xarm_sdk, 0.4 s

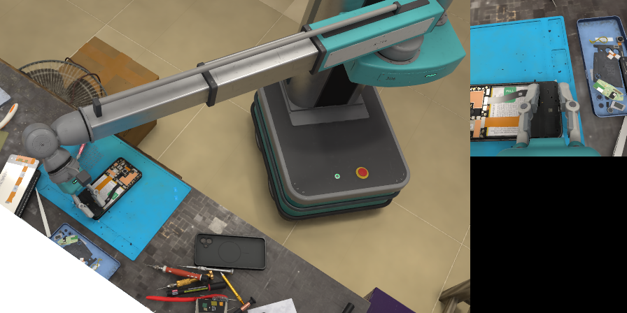R 436 -893 31, 57 48 -67, 65 -76 1, 24. Camera 982 -867 1227, -45 23 -86, 21 97 15
arm.set_servo_cartesian([436.4, -893.2, 30.6, 179.4, -47.7, 40.9])
arm.set_gripper_position(292)

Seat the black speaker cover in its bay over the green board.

arm.set_servo_cartesian([436.3, -893.3, 25.1, 179.4, -47.6, 40.8])
arm.set_gripper_position(179)
